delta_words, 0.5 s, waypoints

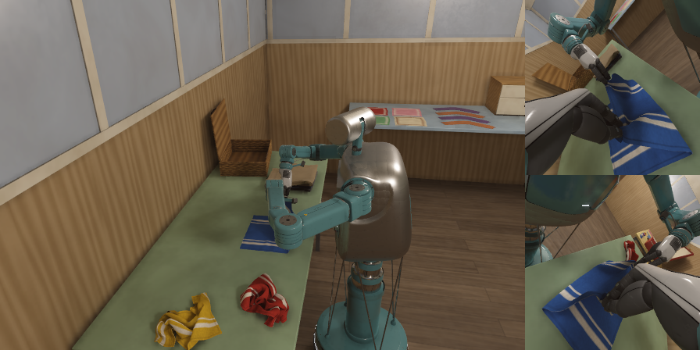R 76 900 1634, -17 98 4, -5 3 -100, 0, tips 12 44 124, 21 45 124, 2 50 127. L 27 885 1444, -9 100 2, -5 2 -100, 0, tips 14 -41 125, 22 -52 126, 5 -52 126. Base. Camera 1040, -1 43 90, 100 3 0

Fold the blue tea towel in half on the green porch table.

R left 33 down 27 away 8 tipright 1t508536479i497478487m503484491 L left 35 down 31 away 7 tipaway 0t506462478i496528484m499514492 B500500500
